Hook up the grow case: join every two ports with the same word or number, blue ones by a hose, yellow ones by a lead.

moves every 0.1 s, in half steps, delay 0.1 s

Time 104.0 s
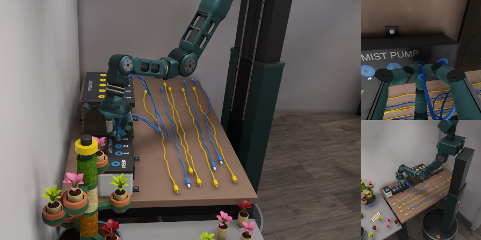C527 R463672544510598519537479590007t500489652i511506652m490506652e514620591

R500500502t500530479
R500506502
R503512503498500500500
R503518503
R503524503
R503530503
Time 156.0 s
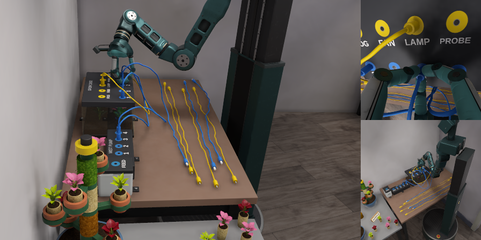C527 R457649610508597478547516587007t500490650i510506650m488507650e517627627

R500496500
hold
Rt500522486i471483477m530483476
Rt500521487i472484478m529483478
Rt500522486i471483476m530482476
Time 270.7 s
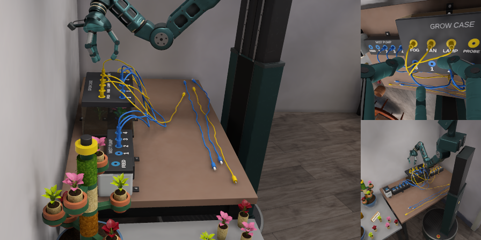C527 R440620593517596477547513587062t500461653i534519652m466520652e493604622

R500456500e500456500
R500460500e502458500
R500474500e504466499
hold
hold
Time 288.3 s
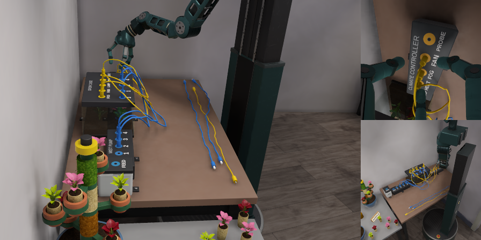C527 R444662694478596481596518476066t500461653i533519653m459523652e519602653

R556472512517490492500m508495501
R576496512524486490500m508495501
R589506511528484490500t500503500i497499500m501500500
R597514513530484487500t500509500i493496500m503498500
R601518512530482487500t500513500i490494500m507496500
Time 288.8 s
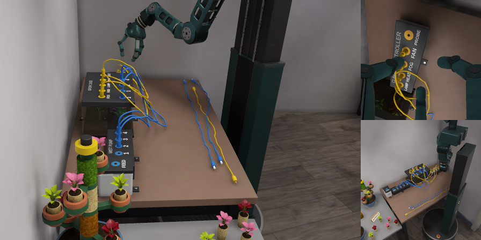C527 R460653698484599495598515487063t500461653i534520653m464521653e528607648

R601524512530482487500t500513500i489494500m511494500
R599528513530484487500t500506500i491495500m511494500
R595532512530484487500t500505500i495497500m511494500
R590534510530484487500t500505498i496497498m504498498
R584534510532484487500t500515494i484491492m515491493
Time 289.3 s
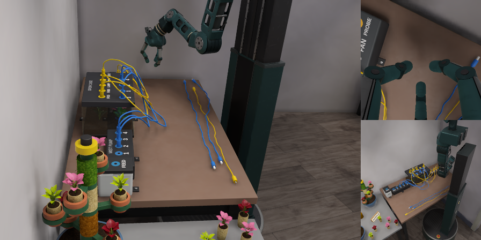C527 R486659702493598521600506505034t500476653i521512653m476514653e541612635

R578534509532484487500t500501500i499499500m501499500
R574534508532482487500t500505498i492495497m510494497
R568534509530482487500t500493503i507504504m496502503
R559534507530484487500
R553534507532484487500
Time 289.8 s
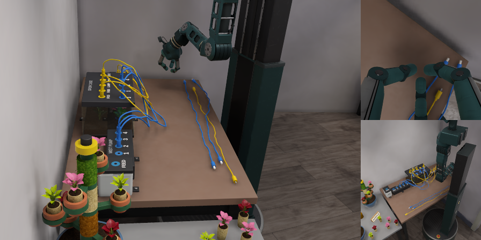C527 R506667705498589546598492520015t500483650i513507650m486508650e550614621

R548532506532484487500
R542530505532484487500
R536528504532482487500
R530528504530482487500
R526526505530484489500
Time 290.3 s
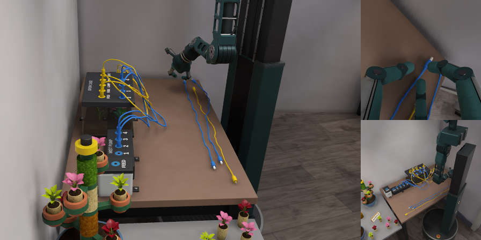C527 R518675708498572569592474529027t500478652i519511653m481511652e552613611

R521524503530484489500
R517522502526486488500
R511520502521490491500
R505512503511494495500
hold
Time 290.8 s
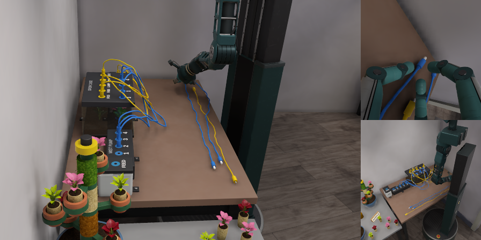C527 R523681709494554584585458533027t500478652i519511653m481511652e552613608

hold
hold
R503504514
R508510527
R510512535
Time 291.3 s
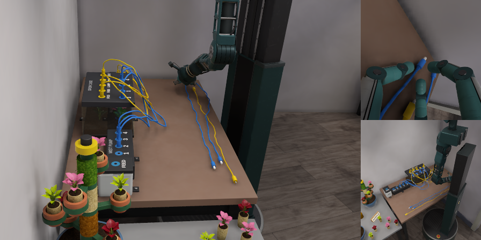C527 R524682710494553585584457533027t500478652i519511653m481511652e552613609

R510512535
R505516532
R501520524
R500518516
R500514508
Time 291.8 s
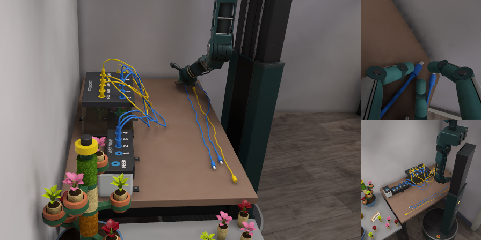C527 R525686718494553585584457533027t500478652i519511653m481511652e550614619

R500510502
Rt500498501
hold
Rt500503501i496497500m503498501
hold
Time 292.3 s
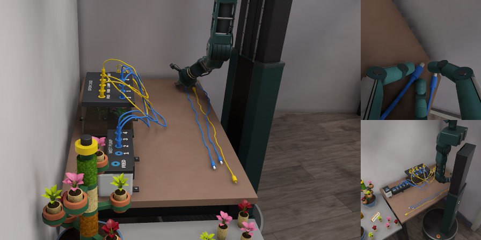C527 R525687719494552585584457532026t500479652i519511653m482511652e550614621

Rt500504501i495497500m503498501
Rt500501500i497498499m502499500
Rt500505498i492495496m507496497
Rt500509496i488493494m511494494
Rt500509495i489494493m512493493
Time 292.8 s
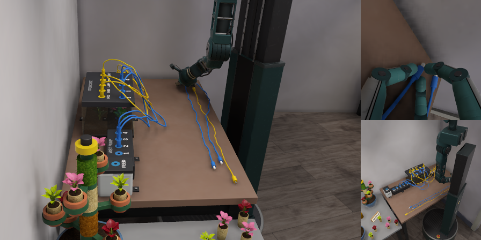C527 R525687719494553585584457533014t500485652i512507651m486508652e550614621

Rt500510496i492495496
R500498498i496498498m512493494
R498490498i497498499
R495480497t500508496i499500500m510494495
R490466494499500504500t500506497i502501501m508495496
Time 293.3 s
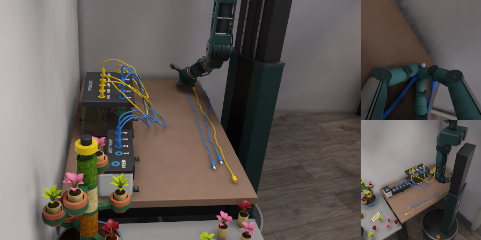C527 R525687719494553585584457533005t500486652i503502647m487507652e550614620

R477454487498498511500
R457442483498496519500m508495496
R436436481497494525500t500505498i502501501m506496497
R421436485495492532500t500504498i502501501m505497497
R413440485495492532500t500505497i501500500m506496496
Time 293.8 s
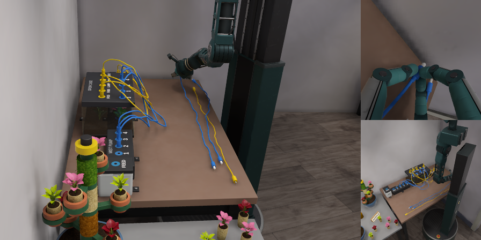C527 R516674716486553583588468535007t500486652i505503648m487507652e551614614

R407444486496492530500t500507497i498499499m508495496
R403450487496494528500t500508496i497498498m509494495
R401454489496494528500t500509496i496498498m510493495
R399458490495494526500t500510496i496498498m512493494
R397464488495494526500
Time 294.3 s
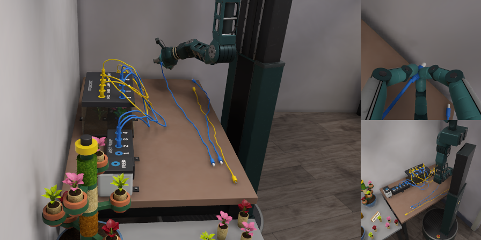C527 R492660712467551579591494541006t500486652i504502647m487507651e552614615

R395474489495496526500t500508496i499499499m510494494
R393486489494496526500i498499499m511493494
R404504491494496526500t500509495m512492493
R425526494495498524500
R454548498496500519500m512492493
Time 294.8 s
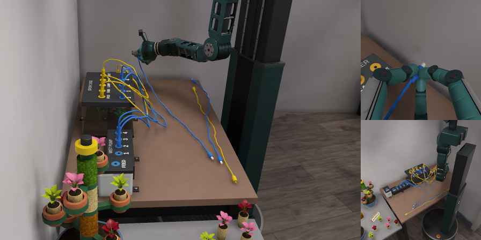C527 R467654709455547576589514544005t500486652i503502647m487507652e547614624

R480560500495500515500t500508497i499500500m510493495
R496562501496502511500t500506497i501501501m508495496
R500556502498502509500m508495496
R496544501m508495496
R494530499498502502500m508495496
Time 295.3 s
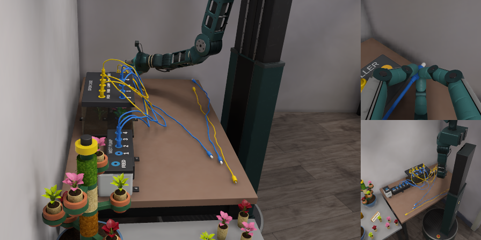C527 R458669709449543574586529542006t500486652i504502648m487508652e539613633

R493518497
R496508499t500504499i503502502m504497498
Rm504497498
Rt500504498m504496497
Rm504496497
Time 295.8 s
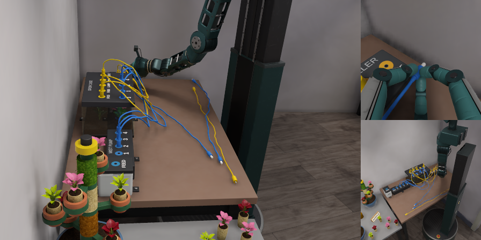C527 R457674709449543575586530541008t500485653i506504649m487508652e536611636

R498502500t500503498i502501500m503497498
R496506501t500502499i503502501m502498499
R492506502m502498499
R492506500m502498499
R492508500m503497499
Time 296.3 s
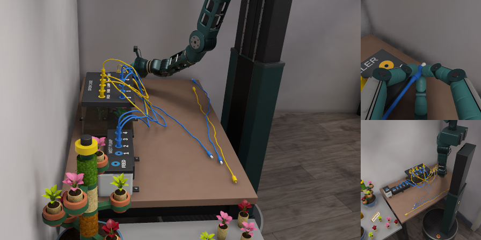C527 R456675709449543575586530541011t500485652i509505650m486508652e534611637

R493508497m502498499
R493510497t500501500i501501501m501498500
R493512497m501499500
R494510499i502501501
Rm500499499
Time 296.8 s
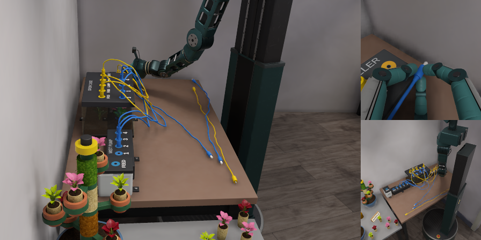C527 R455676709449542575586530541013t500485653i512507652m487508652e532610640

Rt500500499i498499499
Rm501500500
Rt500499500i497499499
Rt500501500
R502500500t500507497i490494495m508495495
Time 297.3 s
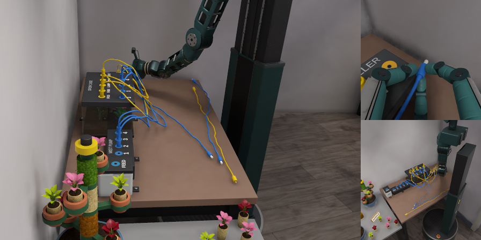C527 R454676709449543575586530541014t500485652i514508652m487507652e531610640

R508494500t500517491i478487486m520489486
R515482501t500525485i468481475m529483476
R521466501t500520489i474485481m523487484
R526450496498498502500t500518490i477486483m520488486
R532434487495498503500
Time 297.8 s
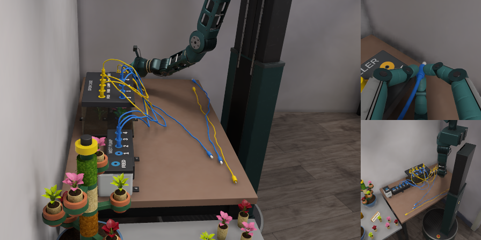C527 R457673709449543574586530541008t500488651i512507651m490506650e536612635

R536422476491496506500
R533418466487496507500
R527416455481492508500t500519489i475485482m521487485
R524414441476488510500t500522486i472484478m524486482
R519416430473482508500t500524485i469482475m527484479
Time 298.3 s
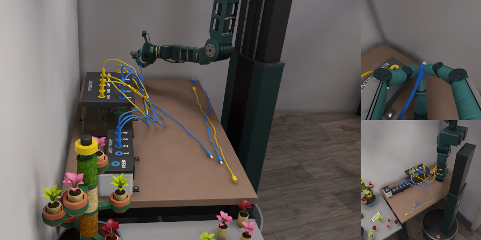C527 R465654701444548568582538542008t500488651i512507651m490506650e551614620

R515420421472478504500t500525483i468481473m528483477
R512426415471476500500
R507432410471474498500
R502436407474472495500
R499440404475470491500
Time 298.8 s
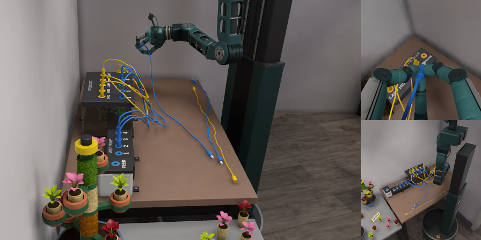C527 R469636683433559546574550545008t500488651i511507651m490506650e558613609

R496446400477468489500
R492452401480468486500
R491458404482466486500
R489462404484466483500m529483476
R487468407486466483500
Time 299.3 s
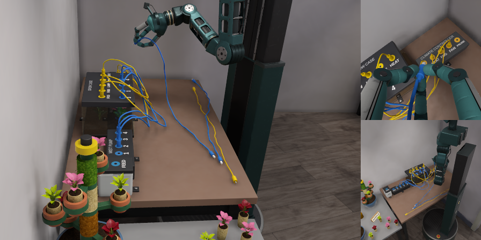C527 R468621654433573512566552555008t500488650i511507651m490506650e559613611

R486472409487466480500
R487478413489466480500
R486484417491466477500
R484490422493466477500
R485494423495466477500
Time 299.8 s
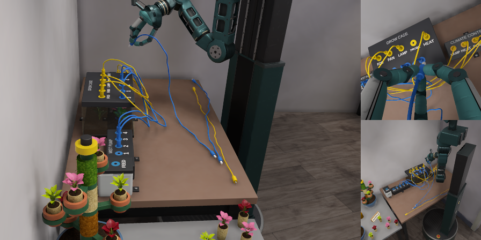C527 R466615630448584486557546568008t500488650i511507651m490506650e550614621

R484498428497468476500
R485502432498468474500
R486508436500470473500
R484514440502470473500
R485522444502472473500
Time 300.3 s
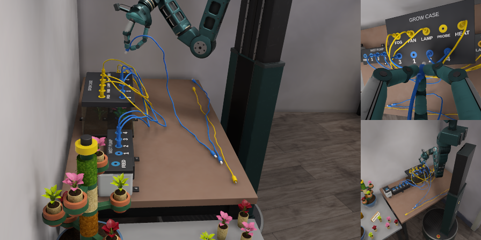C527 R463615611474593474544536582008t500488650i511507651m490506650e533612626

R487528450504474470500
R488538456503476469500
R487546462505476468500
R487558468505482468500
R489570478508488470500
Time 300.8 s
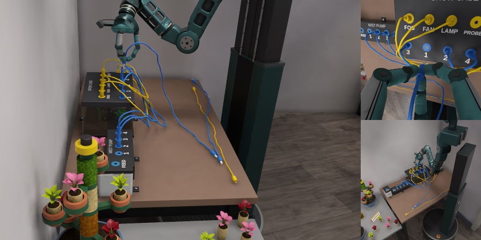C527 R461624598507597475531522592008t500488650i511507651m490506650e518608624

R493572485507494476500
R497564495505498485500
R498550498503502493500
R500534500502502498500
R502520500t500523486i470483476m527485479
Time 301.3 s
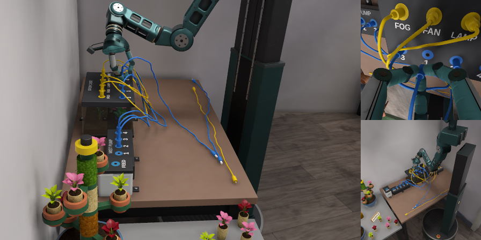C527 R459641595527594481529511595008t500488650i511507651m490506650e513606622

Rt500517491i477487484m520488486
hold
R498500500t500517490i476486483
Rt500518490
hold
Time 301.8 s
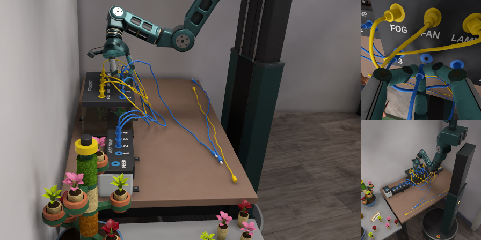C527 R460643595527594481530511595008t500488651i511507651m490506650e514606622

R498502500500500502500t500520488i474485480m523487483
R494506501500502508500m524486483
R494510501500504510500i473485480
R500510502
R504508499500500502500
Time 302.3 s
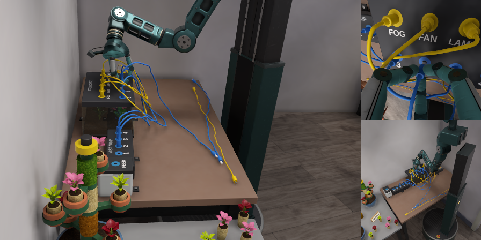C527 R458645595522596481531512594008t500488651i511507651m490506650e515607622

R506508499
R504510499
R502514500502500502500
R500516500505500503500
R502522500505500503500t500523485i470483476m527484478
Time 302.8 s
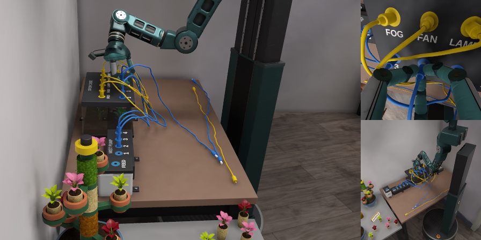C527 R459647595520596482530512595008t500488651i511507651m490506650e517607622

R504526499503500503500t500526483i467481472m530483474
R502528500502500502500t500529480i465480467m533481470
R504530499
R504530499i465480468m532481471
R502522500i465480469m532482472
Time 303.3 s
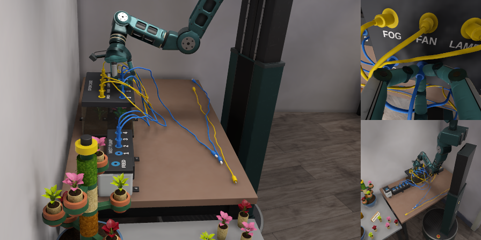C527 R459649595517597483530511595007t500488650i511506650m491505649e518608621

R500508500
R500494500
hold
Rt500526483i468481472m530483475
Rt500528480i465480468m532481471
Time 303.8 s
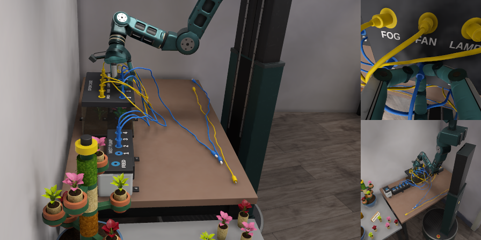C527 R459649595519597484530510595007t500488651i511506651m490506649e519608621

R500496500
Rt500526483i468481472m529483475
Rt500512492i482489487m516491489
Rt500496500i501500499m498501501
Rt500490502i508505502m490505503
Rt500490502i509505501m489506503
Rm490506503
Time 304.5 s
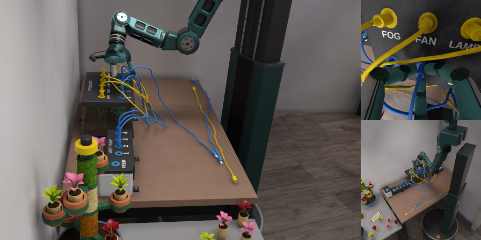C527 R459649595519597483530510595019t500481652i515509652m486508651e518608621

Rt500498501i503502501m493504502
hold
R498492502t500494500i504503500m492505500
R497478505t500489500i509505500m487507499
R490458510t500483499i513508500m482510498
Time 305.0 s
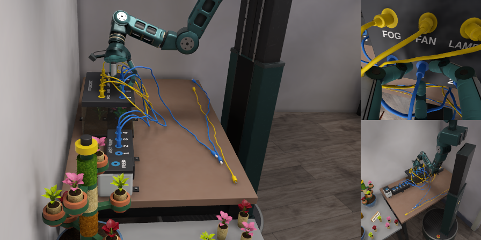C527 R459648596519597484530510595037t500474653i522513653m474515653e518608621

R484436518t500485499m485509498
R476418528498502502500t500489499m489506498
R467406536497504507500t500498500m497502500
R481418517494500510500t500503501m505497501
R509446475492490512500m508496501
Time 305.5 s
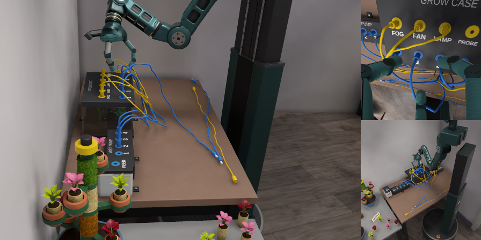C527 R453629602515597482531513594070t500458652i534520653m458524651e510604624

R537476436489480515500t500502500m507496501
R553490414487474517500
R559498407486470518500t500506499i494497499m503499500
R561502406484468518500t500512500i490494500m506496500
R564508410484468518500t500512500i489494500m511494500
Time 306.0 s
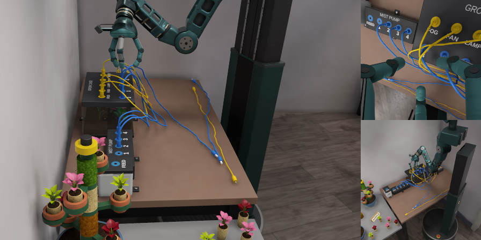C527 R462623586506597475512524596061t500462652i533519653m466520653e516607620

R567512413484470518500t500511500i490494500m510494500
R568516417484470518500t500505500i495497500m510494500
R570518421484468520500t500504500i496498500m505497500
R570522429484468520500t500501500m501499500
R568524438484468518500t500507498i491495497m507496497
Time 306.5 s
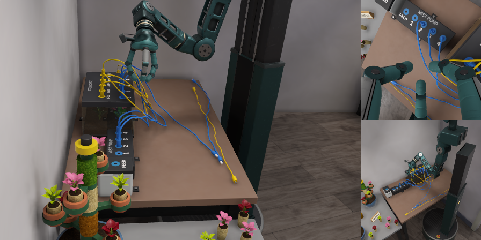C527 R481627561498592461476537590031t500477652i520512653m479512653e532612617

R566528446484468518500t500501500i499500500m502499500
R564530455486468518500
R565534461486466518500
R562534466486466520500
R559536472486468520500
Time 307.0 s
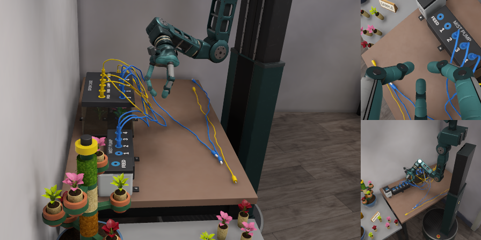C527 R499635549497586448445542573027t500478652i519511653m481511653e545614619

R557536479486468518500
R554538486486468518500
R554540492486466520500
R552540496488468519500
R549540499488468519500
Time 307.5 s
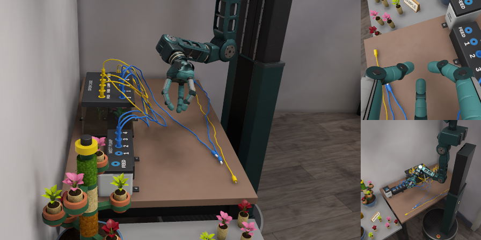C527 R513644544499578437421537548027t500478652i519511653m481511653e554614624

R546538502488468519500
R544540506486466520500
R541540511486466520500
R538540514488468521500
R536538514488468521500
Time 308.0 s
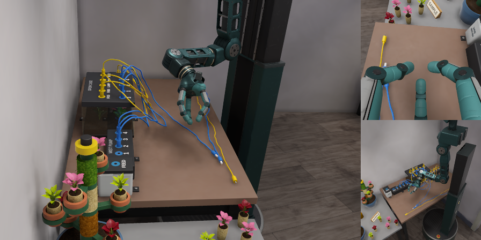C527 R525655546506570429405526518027t500478652i519511653m481511653e558613628

R535536517488468521500
R533536519488468519500
R531536520488468519500
R527534521488468521500
R525532521486468522500
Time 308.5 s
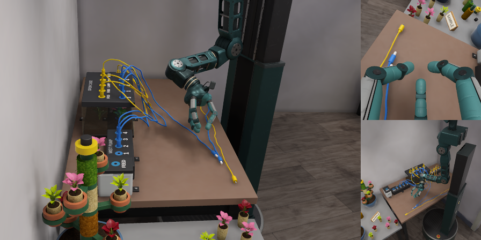C527 R534664550514563424401508488027t500478652i519511653m481511653e560613629

R523532521486468522500
R521530520488468521500
R521528520488468521500
R518526518488468521500
R517528519486468522500
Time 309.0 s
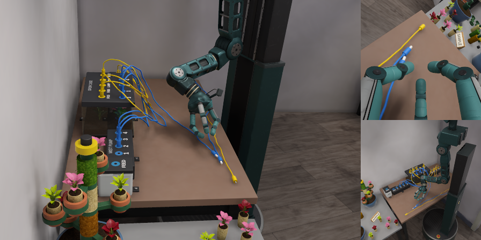C527 R540672556525558422409487461027t500478652i519511653m481511653e561613629

R514526517486468522500
R514524517486470522500
R514526517486470522500
R512526516488472519500
R509522512491476516500
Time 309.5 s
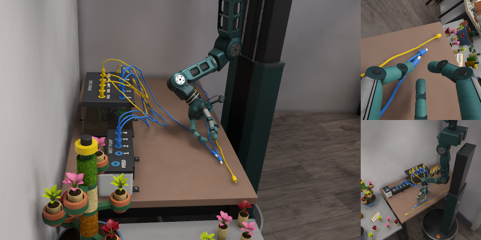C527 R544679560536553423427464441027t500478652i519511653m481511653e560613628

R506516507494484512500
hold
hold
R500500500500500500500
hold
hold
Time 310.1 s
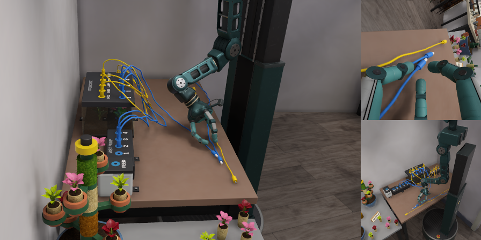C527 R546681562540553425436458436027t500478652i519511653m481511653e559613628

R493512487500510500500
R486526474500518500500
R492530473500514500500
R503524477
R510514479
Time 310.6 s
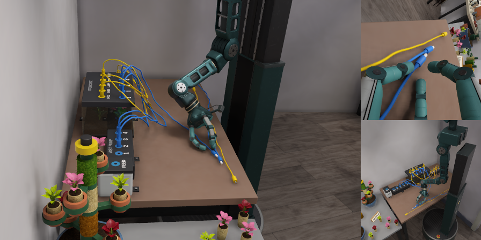C527 R544686557533553422430458442027t500478652i519511653m481511653e557613627

R514506478
R516506478t500498501
R515506476m498501501
R509506484t500496502
Rt500502501i495497500m503499501
